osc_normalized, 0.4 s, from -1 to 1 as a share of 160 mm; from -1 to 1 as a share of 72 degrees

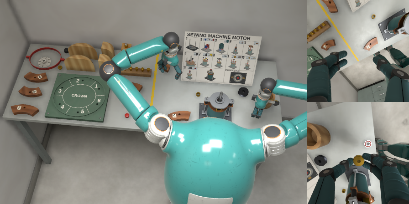R 329 -239 146, 0 0 -100, -99 17 0, 19, tips 0 -18 145, 12 19 146, -12 18 146. L 412 217 307, 0 0 -100, -55 -84 0, 62, tips 0 46 146, 12 -33 147, -12 -34 147. Base. Camera -605 172 1668, 52 7 -85, 11 -99 -1

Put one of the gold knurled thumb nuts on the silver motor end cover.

[0.123, 0.359, 0.261, 0.000, -0.001, 0.378, 0.93, 0.000, 0.000, 0.000, 0.000, 0.000, 0.000, 0.000, 0.000, 0.000, 0.000, 0.000, 0.000, 0.000, 0.000, 0.000, 0.34, 0.000, -0.054, 0.000, 0.000, 0.011, 0.001, 0.000, 0.011, 0.001, 0.000, 0.000, 0.000]
